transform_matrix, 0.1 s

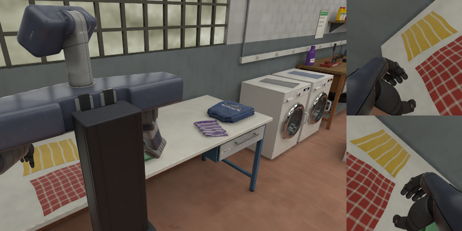R 481 -132 1017, 3 0 -100, 100 0 3, 44, tips 15 17 124, 21 77 125, 4 77 125, -12 77 122, -28 79 109. L 480 128 1017, 3 0 -100, -100 0 -3, 45, tips 15 -17 124, 21 -77 126, 4 -76 125, -12 -77 122, -28 -79 109. Base. Camera -585 196 1611, 71 -58 -40, -63 -77 0
right matrix: 0.000 1.000 0.025 0.481 1.000 0.000 0.003 -0.132 0.004 0.025 -1.000 1.017; gripper: 0.044; thumb: 0.015 0.017 0.124; index: 0.021 0.077 0.125; middle: 0.004 0.077 0.125; ring: -0.012 0.077 0.122; little: -0.028 0.079 0.109
left matrix: 0.001 -1.000 0.027 0.480 -1.000 -0.001 -0.003 0.128 0.003 -0.027 -1.000 1.017; gripper: 0.045; thumb: 0.015 -0.017 0.124; index: 0.021 -0.077 0.126; middle: 0.004 -0.076 0.125; ring: -0.012 -0.077 0.122; little: -0.028 -0.079 0.109
base: 0.000 0.000 0.000

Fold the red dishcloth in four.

right matrix: 0.001 1.000 0.025 0.492 1.000 -0.001 0.004 -0.131 0.004 0.025 -1.000 1.006; gripper: 0.045
left matrix: 0.001 -1.000 0.026 0.492 -1.000 -0.001 -0.003 0.125 0.003 -0.026 -1.000 1.005; index: 0.021 -0.078 0.126; middle: 0.004 -0.077 0.125; ring: -0.012 -0.078 0.122; little: -0.028 -0.080 0.109
